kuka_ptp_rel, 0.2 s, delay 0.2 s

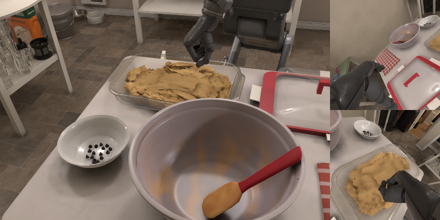R joints 111 14 -95 91 -102 97 -38, 542 -9 73, 6 32 -94, 48 -84 -26, 0, tips 35 65 102, 21 42 63, 5 40 64, -10 38 58, -22 37 54. L joints 142 71 -87 97 92 -97 26, 458 401 319, 0 0 -100, -100 0 0, 96, tips 15 12 123, 21 -106 124, 4 -106 125, -13 -107 122, -28 -104 102. Torso joints 174. Base. Camera 1280 257 558, -68 -37 -64, -44 90 -6

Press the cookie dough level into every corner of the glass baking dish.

R: PTP_REL {A1 -1.48, A2 2.11, A3 -1.15, A4 -0.02, A5 -0.78, A6 -0.02, A7 3.60}
